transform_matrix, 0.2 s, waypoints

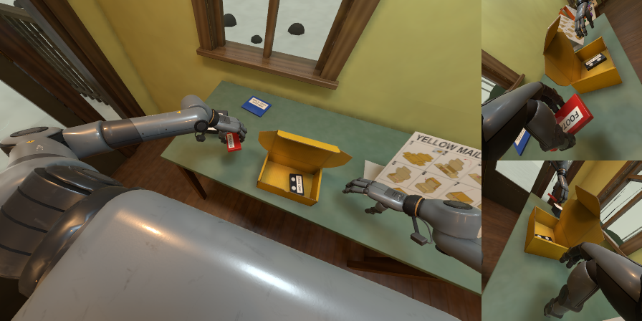R 429 -322 103, 9 12 -99, 50 85 15, 82, tips 17 -2 124, 28 96 124, 6 96 124, -17 96 121. L 492 205 141, 11 -4 -99, -51 86 -9, 52, tips 17 -11 124, 26 -79 124, 6 -80 125, -15 -75 121. Base. Head 21 60. Camera 113 25 693, 46 18 -87, 36 -93 0
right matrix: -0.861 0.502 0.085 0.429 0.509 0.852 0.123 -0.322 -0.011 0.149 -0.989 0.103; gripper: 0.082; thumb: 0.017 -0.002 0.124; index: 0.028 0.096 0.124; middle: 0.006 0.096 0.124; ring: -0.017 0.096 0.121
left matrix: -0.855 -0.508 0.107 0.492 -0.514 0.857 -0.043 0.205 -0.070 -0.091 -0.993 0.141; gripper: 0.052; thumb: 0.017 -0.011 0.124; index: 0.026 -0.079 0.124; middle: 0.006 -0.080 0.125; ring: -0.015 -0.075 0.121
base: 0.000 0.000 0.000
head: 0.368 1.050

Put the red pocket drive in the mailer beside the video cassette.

right matrix: -0.854 0.514 0.087 0.429 0.521 0.845 0.122 -0.323 -0.011 0.150 -0.989 0.102
left matrix: -0.906 -0.312 0.284 0.429 -0.326 0.945 -0.003 0.063 -0.268 -0.095 -0.959 0.131; gripper: 0.038; thumb: 0.019 -0.034 0.121; index: 0.026 -0.064 0.122; middle: 0.006 -0.072 0.123; ring: -0.015 -0.072 0.120
